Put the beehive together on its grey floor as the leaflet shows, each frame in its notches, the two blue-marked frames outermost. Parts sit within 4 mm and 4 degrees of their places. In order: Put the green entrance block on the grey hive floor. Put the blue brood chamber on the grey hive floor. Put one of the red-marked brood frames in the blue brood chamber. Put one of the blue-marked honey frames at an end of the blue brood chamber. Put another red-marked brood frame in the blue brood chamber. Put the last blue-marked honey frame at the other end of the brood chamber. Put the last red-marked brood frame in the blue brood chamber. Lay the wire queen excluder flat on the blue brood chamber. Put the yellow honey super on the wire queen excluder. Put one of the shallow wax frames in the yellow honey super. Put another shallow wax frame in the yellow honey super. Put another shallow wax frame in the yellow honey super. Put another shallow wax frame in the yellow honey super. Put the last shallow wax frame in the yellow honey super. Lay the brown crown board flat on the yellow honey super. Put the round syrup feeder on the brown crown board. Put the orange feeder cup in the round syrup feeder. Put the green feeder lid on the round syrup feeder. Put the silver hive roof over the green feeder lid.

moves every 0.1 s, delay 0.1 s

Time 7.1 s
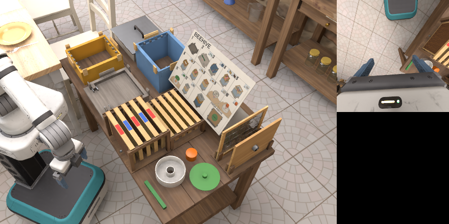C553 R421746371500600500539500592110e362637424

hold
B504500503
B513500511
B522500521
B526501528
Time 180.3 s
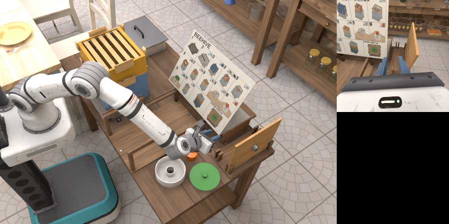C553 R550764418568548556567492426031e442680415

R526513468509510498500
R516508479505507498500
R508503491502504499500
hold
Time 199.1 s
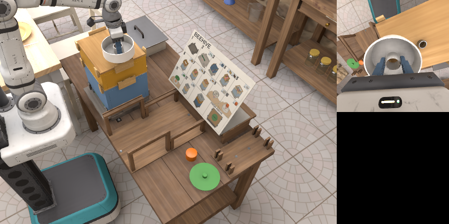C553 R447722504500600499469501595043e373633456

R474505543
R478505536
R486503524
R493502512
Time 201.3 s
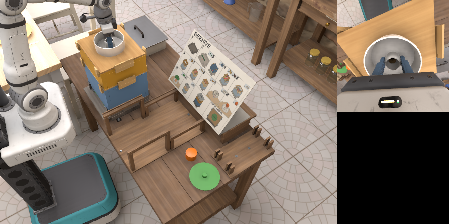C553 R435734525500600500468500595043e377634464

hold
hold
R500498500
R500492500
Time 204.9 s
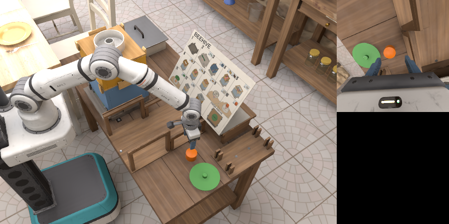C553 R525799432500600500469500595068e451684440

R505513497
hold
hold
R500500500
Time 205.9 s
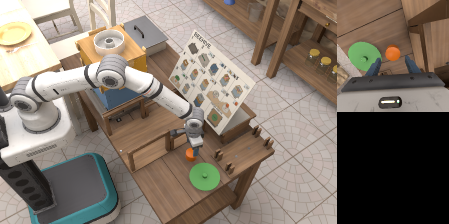C553 R528808430501600500469500595068e454692439

R500528500
R500525500
R500519500500499500500
R500513500
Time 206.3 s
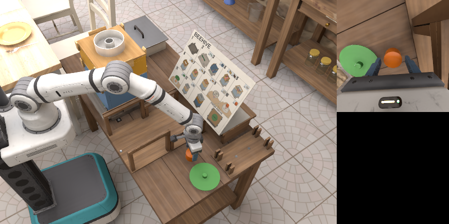C553 R528819430500600500469500595068e457699438

R500507500
hold
hold
R499500500500500500474
hold
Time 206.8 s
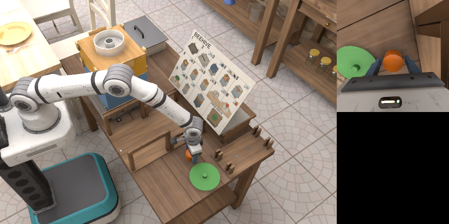C553 R528822430500600500468500595068e458702438

hold
R500499500
hold
hold
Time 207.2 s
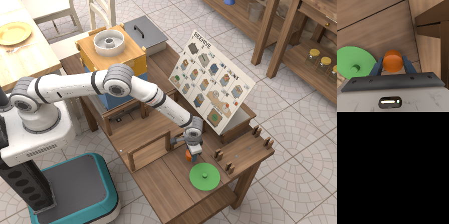C553 R528822430500600500468500595053e458702438

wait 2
R500492500
R500482500
R498466502
R495455504
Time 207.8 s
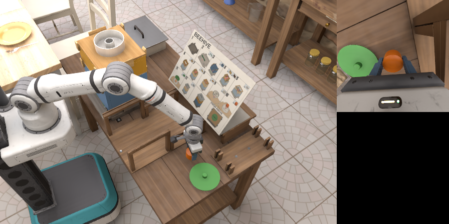C553 R528818430500600500468500595053e457699438

R492446509
R487445513
R483447518
R479450521
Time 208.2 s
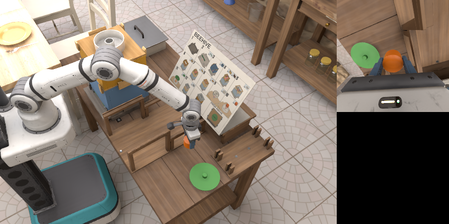C553 R524796434501600500468500595053e450683441

R476452524
R474454527
R472456529
R471458530
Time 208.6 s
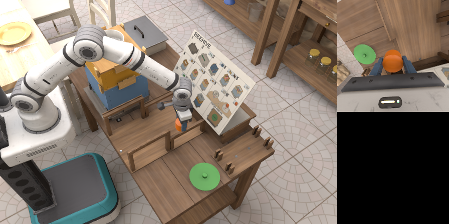C553 R514776445501600500468500595053e438666446

R470459530
R469460531
R469461532
R469462532
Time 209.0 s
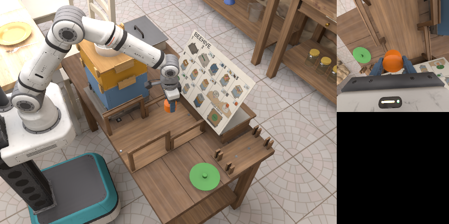C553 R502759458501600500468500595053e424653452

R468463533
R468464533
R467465534
R467466534
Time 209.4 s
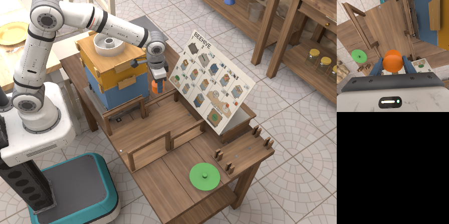C553 R489744471501600500468500595053e409644457

R466467535
R465468535
R465469535
R464470536
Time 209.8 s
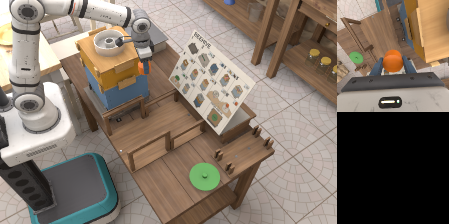C553 R475731486501600500468500595053e394638459

R463473537
R461476538
R460481538
R459485539
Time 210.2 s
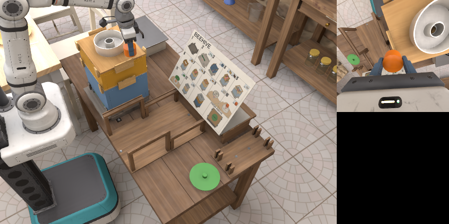C553 R459720501501600500468501595053e382635459

R459491540
R459496540
R462500537501501500500
R468503531
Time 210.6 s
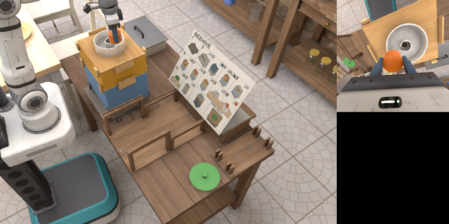C553 R443717518501600499468501595053e375633459

R479504520
R490503510
hold
hold
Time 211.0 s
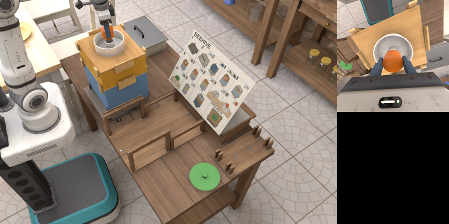C553 R435718525501600500469500595053e373633459

hold
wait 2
R500506500
R500513501
R500519501
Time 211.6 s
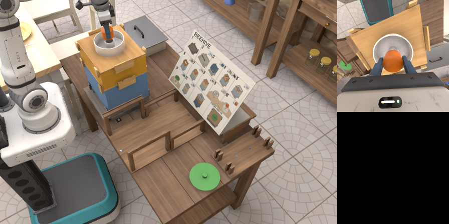C553 R435719525500600500469500595053e373633460

R500522500
R500522499
R500520500
R500517500
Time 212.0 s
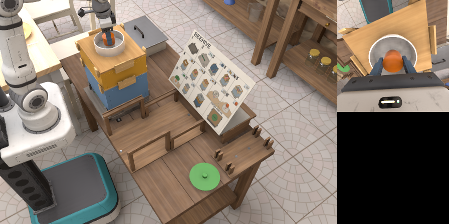C553 R435728525500600500469500595053e375634462

R500513500500499501500
R500507500
R500502500500500500500
hold
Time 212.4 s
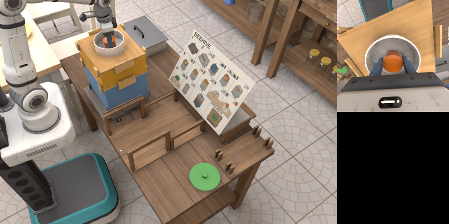C553 R435733525500600500468500595053e377634464

R500500500
hold
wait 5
R500500500500500500511
hold
